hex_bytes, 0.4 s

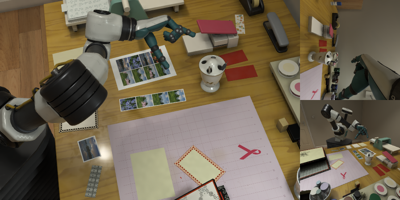R 31 821 713, 70 55 -45, 63 -20 75, 71, tips 15 -12 123, 15 105 124, 6 43 74, -10 41 66, -21 39 60. Camera 1055, -5 83 56, 100 6 0

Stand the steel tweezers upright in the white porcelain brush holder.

done
